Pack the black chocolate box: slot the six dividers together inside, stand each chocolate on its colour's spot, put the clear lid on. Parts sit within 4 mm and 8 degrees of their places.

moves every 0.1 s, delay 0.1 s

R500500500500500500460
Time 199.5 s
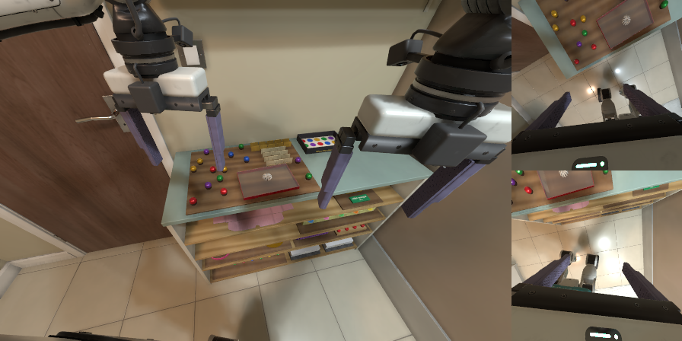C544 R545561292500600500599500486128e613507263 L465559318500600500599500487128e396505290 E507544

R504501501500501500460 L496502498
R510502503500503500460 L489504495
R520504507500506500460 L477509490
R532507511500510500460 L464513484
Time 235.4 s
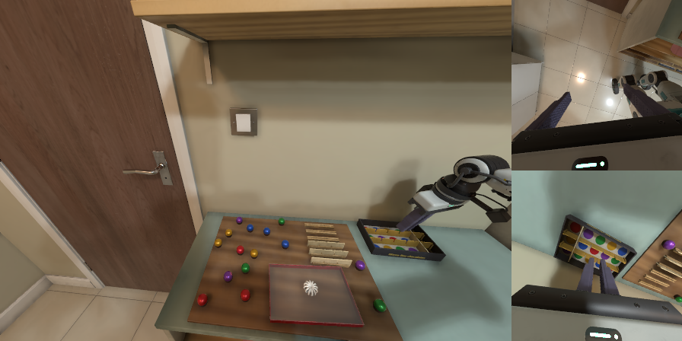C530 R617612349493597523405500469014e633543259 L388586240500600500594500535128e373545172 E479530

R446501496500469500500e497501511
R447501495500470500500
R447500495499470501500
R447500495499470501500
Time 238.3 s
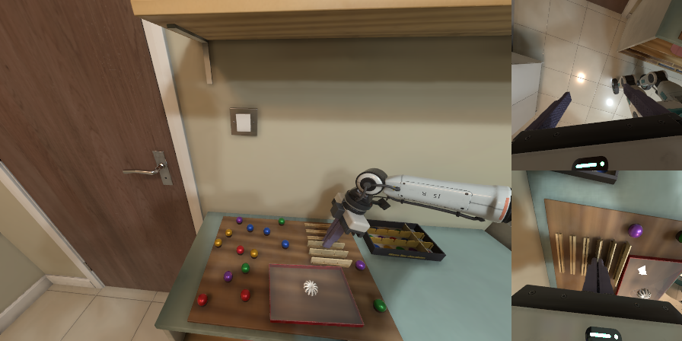C530 R559626344476597502490500401002e623544286 L388586240500600500594500535128e373545172 E479530

hold
hold
R500499500500500500504
R500493500500500500490
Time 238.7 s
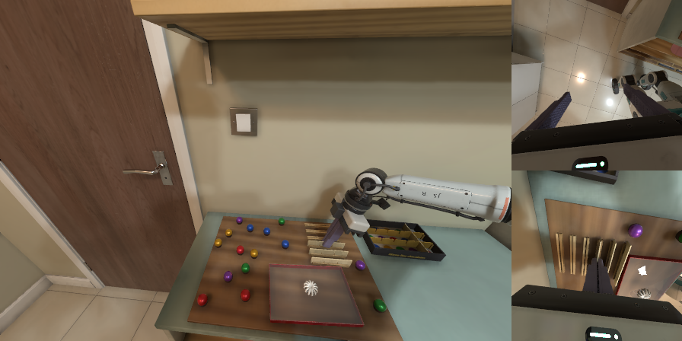C530 R559626344476597502490500400001e623544286 L388586240500600500594500535128e373545172 E479530

R500484500
R502470500500500500504
R507462501500502500500
R521472503500514500500
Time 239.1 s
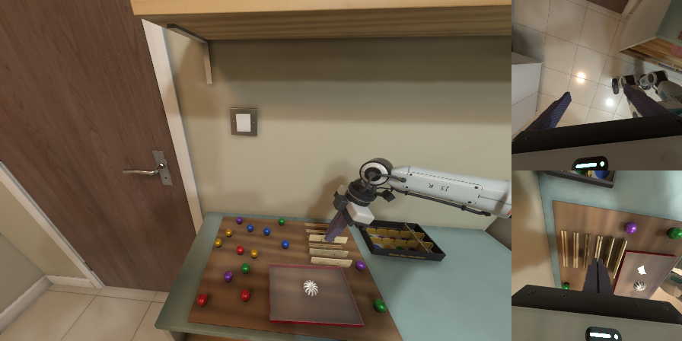C530 R561614344476597503489500401001e624543284 L388586240500600500594500535128e373545172 E479530

R535488505499525500500
R544497505499530500500
R547500506500531500500
R547501506500532500500
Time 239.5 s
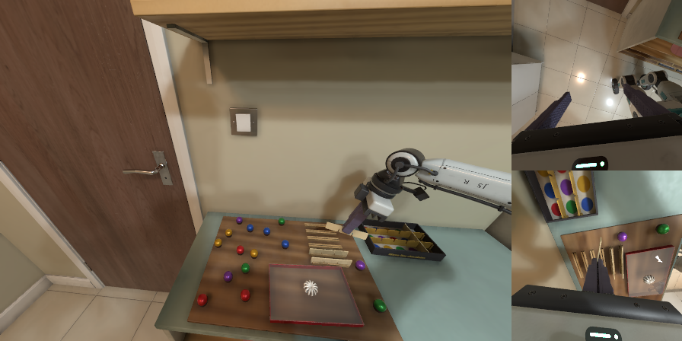C530 R578611347479597512449500414001e629542273 L388586240500600500594500535128e373545172 E479530

R548500506500532500500e508504476 Le501500500
R548500505500531500500
R548500505500531500500
R548501505500531499500
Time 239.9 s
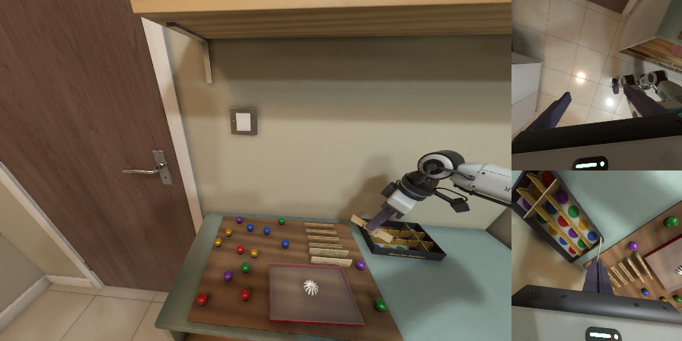C530 R600610349486597520414499448001e632542264 L388585240500600500594500535128e373544172 E479530

R548500505500531499500
R548500505500530499500e502503492 Le501500500
R548501504500530499500
R541507504501527500500
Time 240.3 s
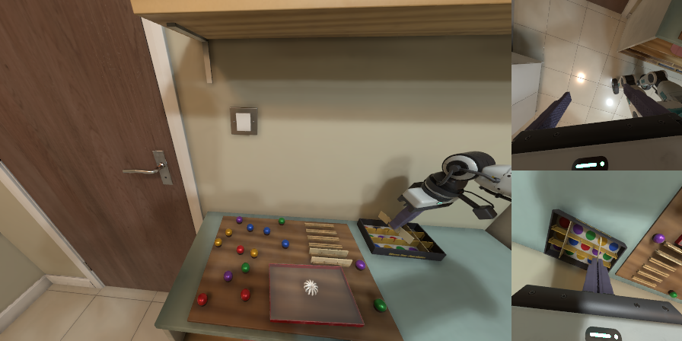C530 R621611350498597524400499493001e633543260 L388585240500600500594500535128e373544172 E479530

R533514503500521500500
R519517501500512499500
R505516500
R500509500
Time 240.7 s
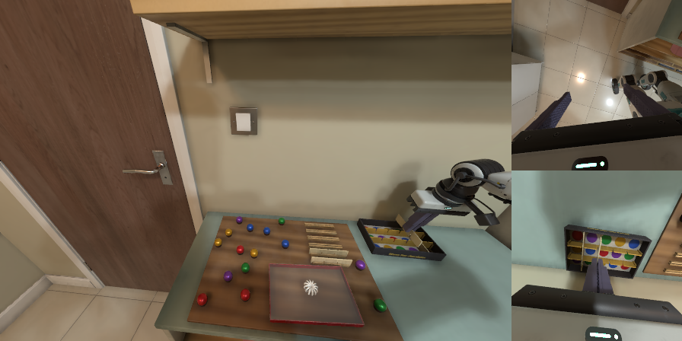C530 R630617351503597524401500514001e633543260 L388585240500600500594500535128e373544172 E479530

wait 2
R499500500
hold
R500502500
R501504501
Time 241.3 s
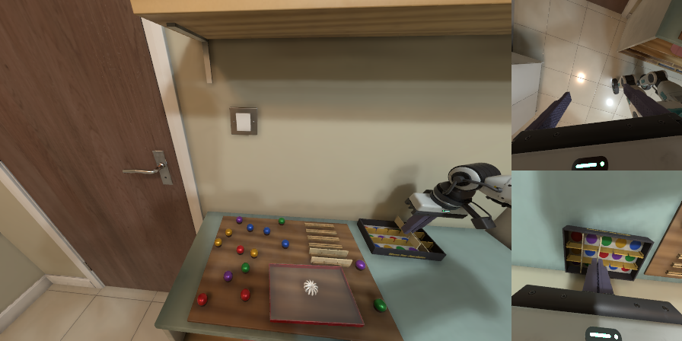C530 R630618351503597524401500513001e633542260 L388585240500600500594500535128e373544172 E479530

R501505501
R500505500
R500505500
R500505500
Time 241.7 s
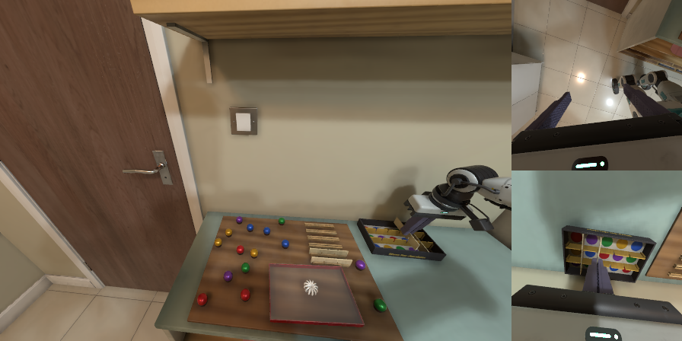C530 R630620351503597524401500513001e633542261 L388585240500600500594500535128e373544172 E479530

R500505500
R500505500
R500505500
R500505500
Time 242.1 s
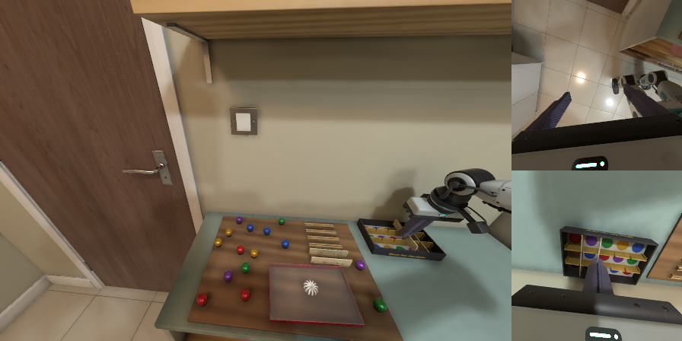C530 R630623351503597524401500513001e633542261 L388585240500600500594500535128e373544172 E479530

R500505500
R500505500
R500505500
R500505500
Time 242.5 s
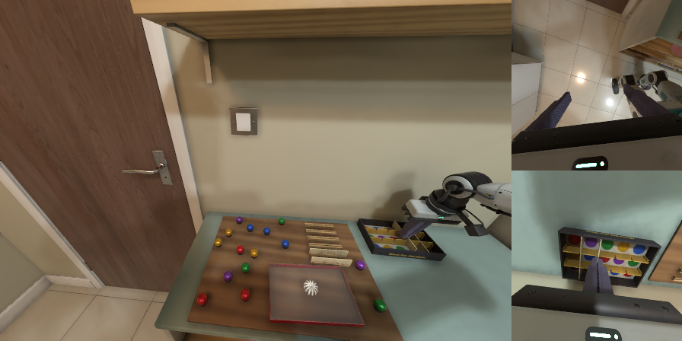C530 R630625351503597524401500513001e633542262 L388585240500600500594500535128e373544172 E479530

R500505500
R500505500
hold
hold
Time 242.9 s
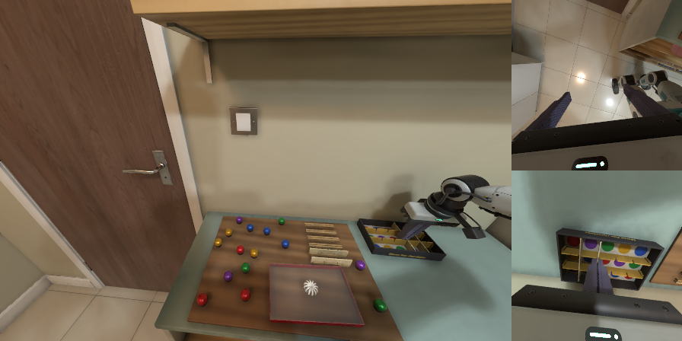C530 R630627351503597524401500513001e633542262 L388585240500600500594500535128e373544172 E479530

R500501500500500500513
hold
hold
hold
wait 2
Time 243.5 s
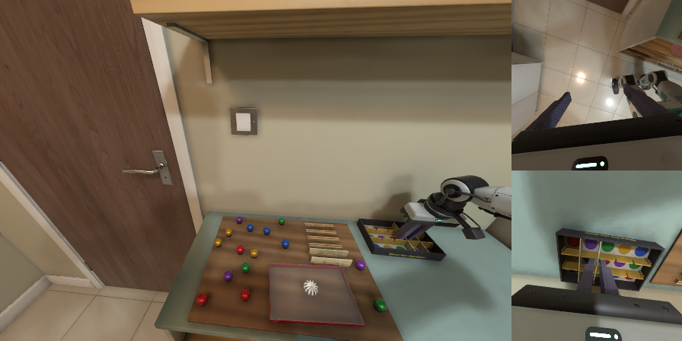C530 R630627351503597524401500513014e633542262 L388585240500600500594500535128e373544172 E479530

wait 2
R500493500
R499483500
R496471499500499500500
R490464498499497500500e501503495 Le501500500
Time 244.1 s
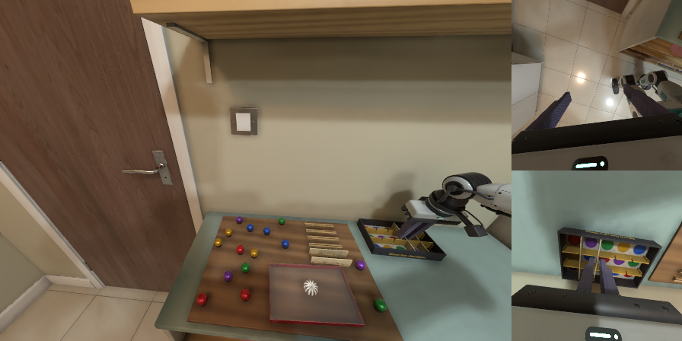C530 R630622351503597524401500513014e633542261 L388585240500600500594500535128e373544172 E479530

R477473495497486500500
R464487493496475500500
R456497491495470500500
R452500490495469499500
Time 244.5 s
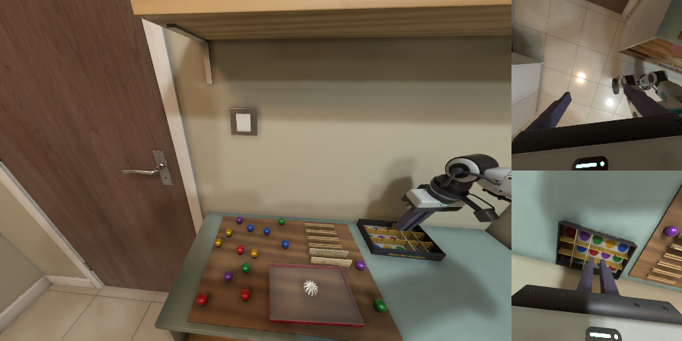C530 R618612349497598520401500487014e633543262 L388585240500600500594500535128e373545172 E479530

R451500490495469499500
R452500489495469498500
R453501489496470498500
R453500490496470498500
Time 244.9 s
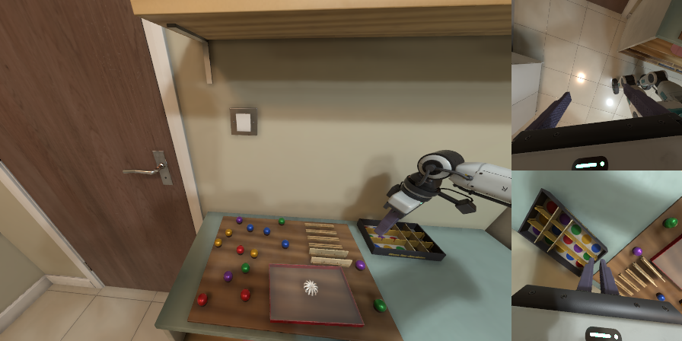C530 R597612344493599511418501442014e631542269 L388585240500600500594500535128e373545172 E479530

R453500490497470497500
R454500490497470497500
R454500490497469496500
R455501491498470496500e482496531 Le499500500
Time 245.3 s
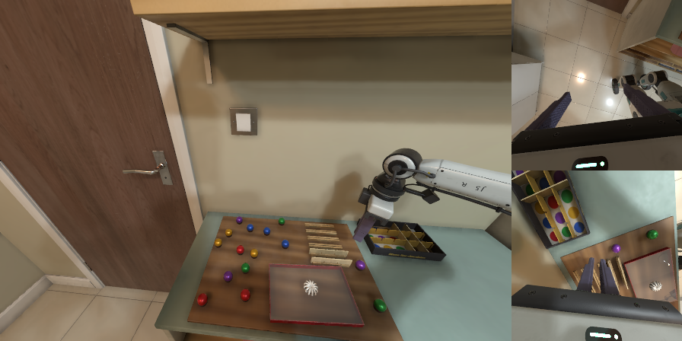C530 R576612340495600503453500412014e625542282 L388585240500600500594500535128e373545172 E479530

R460506492499473497500
R467510494499478497500
R480515496499487498500
R493515499
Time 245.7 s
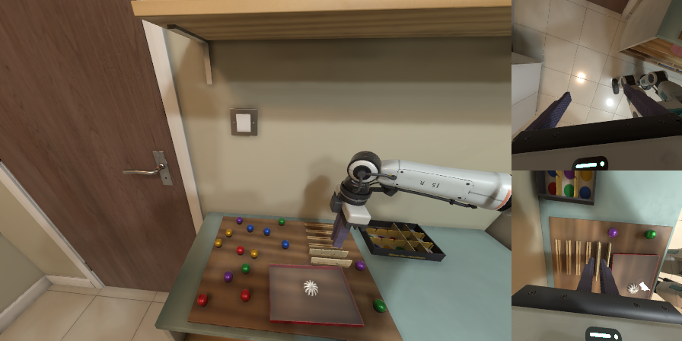C530 R559616337500600500489500401014e618542292 L388586240500600500594500535128e373545172 E479530

R500510500500500501500
hold
hold
R500500500
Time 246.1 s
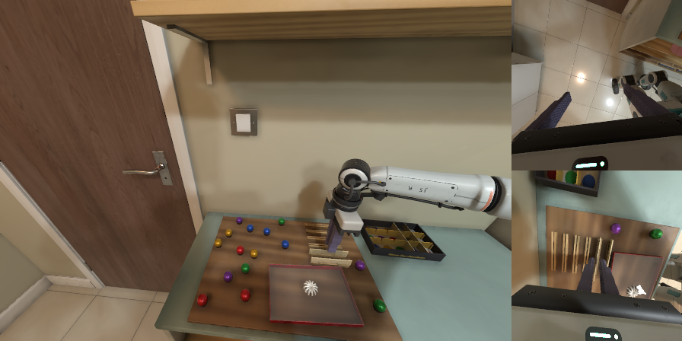C530 R559619337500600500491500400014e619542292 L388586240500600500594500535128e373545172 E479530

R500501500
R500507499
R499512499
R499515500
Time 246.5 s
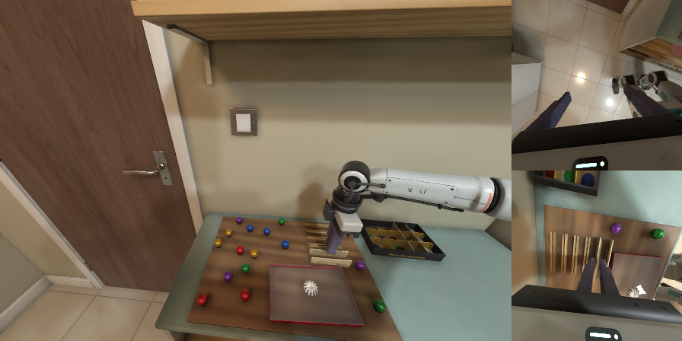C530 R559622337500600500490500400014e618543293 L388586240500600500594500535128e373545172 E479530

R499514500
R500509500
hold
hold
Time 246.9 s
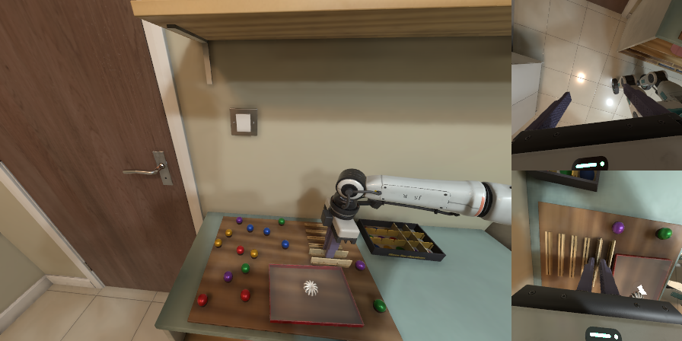C530 R559626337500600500490500400014e618544293 L388586240500600500594500535128e373545172 E479530

hold
R500500500500500500495
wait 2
R500500500500500500497
hold
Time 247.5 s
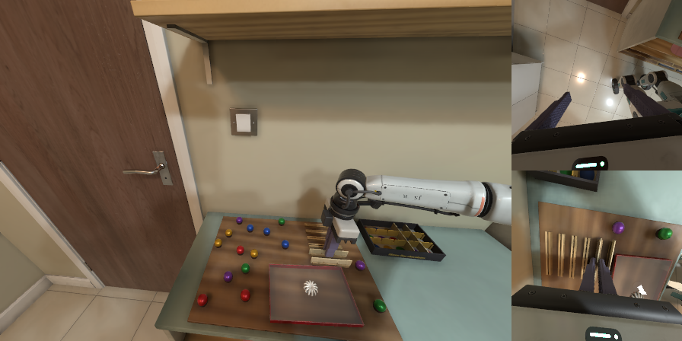C530 R559626337500600500490500400002e618544293 L388586240500600500594500535128e373545172 E479530

R500500500500500500497
hold
hold
R500495500500500500504
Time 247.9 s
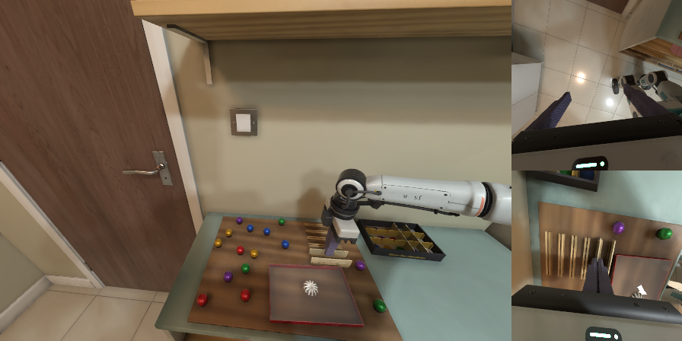C530 R559626337500600500490500400001e618544293 L388586240500600500594500535128e373545172 E479530

R500487500
R502476500500499500500
R507464502500497500500
R518468504500488500500
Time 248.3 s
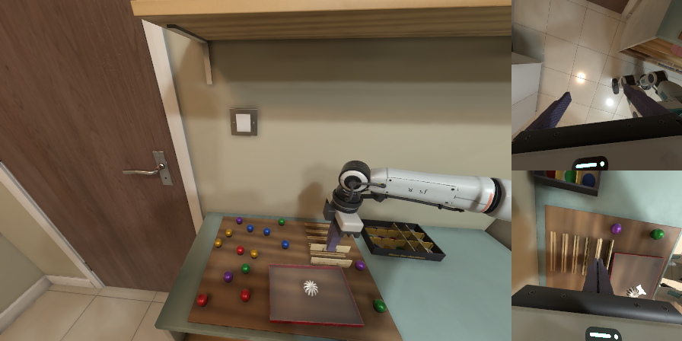C530 R560616337500600500492500400001e619542291 L388586240500600500594500535128e373545172 E479530

R532483508500476500500
R542495511500469500500
R546500512499467499500
R546501512500466499500
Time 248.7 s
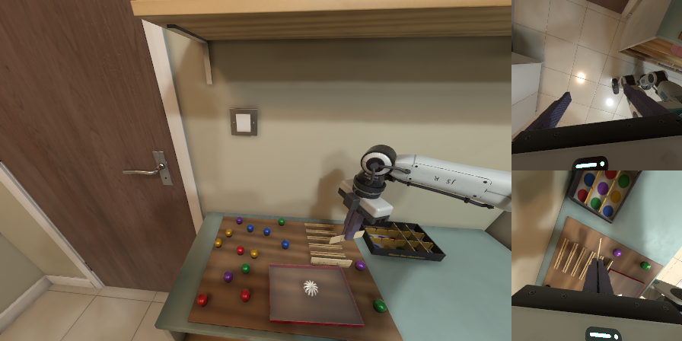C530 R577612341500600500534500406001e624542283 L388586240500600500594500535128e373545172 E479530

R546500512500466500500
R547500512500466500500
R546501512500466499500
R546500512501466499500
